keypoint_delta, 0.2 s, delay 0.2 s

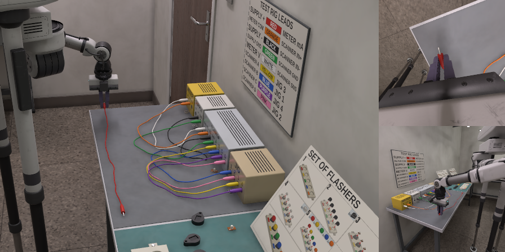R -298 887 1802, 0 100 0, 98 0 18, 10. Base. Camera 946, 2 47 88, 100 -5 0

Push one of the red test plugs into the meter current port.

R555480506510500506491500492 B500500500
